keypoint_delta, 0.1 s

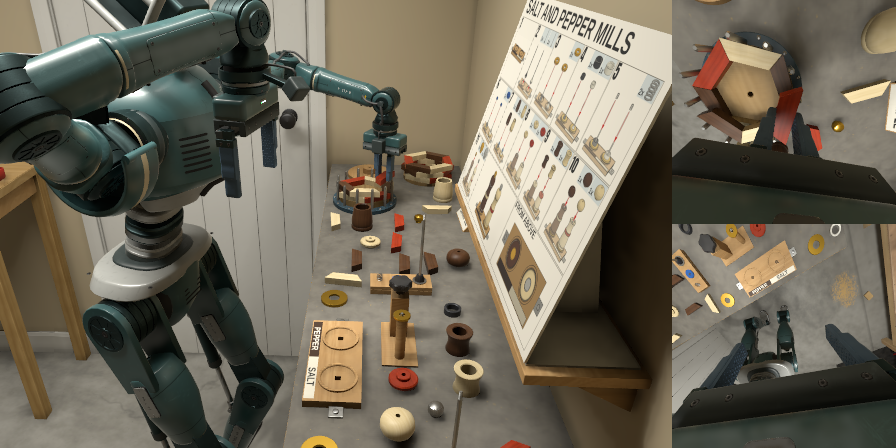R -123 295 742, 0 100 0, -31 0 -95, 110. L 130 567 1406, 1 100 0, 84 0 -55, 23. Base. Camera 662, 0 45 89, 100 0 0

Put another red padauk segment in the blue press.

L501509502480500511518500486 B500500500
